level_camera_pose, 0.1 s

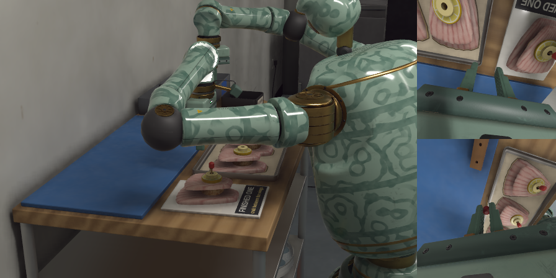R -4 438 1744, -1 100 0, 97 0 25, 12. L -22 503 1450, 1 100 0, -26 1 -96, 35. Base. Camera 601, 0 32 95, 100 1 0
R499609686499600500597500525012 L495626613501600500474501404035 B500500500

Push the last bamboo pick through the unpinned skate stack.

R504609671500600500597500525010 L487626608500600500474500404035
